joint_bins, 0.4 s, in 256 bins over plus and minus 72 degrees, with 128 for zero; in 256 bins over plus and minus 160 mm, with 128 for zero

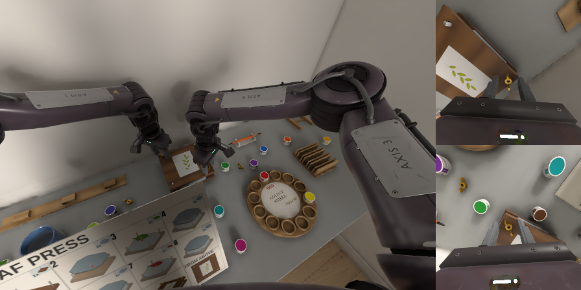R joints 103 4 -115 79 -68 17 108, 509 8 73, 0 0 -100, -84 55 0, 42. L joints 107 30 -125 81 -62 16 -63, 583 200 74, 8 -3 -100, 41 91 1, 42. Torso joints 691. Base. Camera 137 -5 601, 67 -4 -74, -6 -100 0

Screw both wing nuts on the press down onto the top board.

137 124 114 132 143 138 45 97 121 127 141 128 114 111 219 97 127 128 128 128
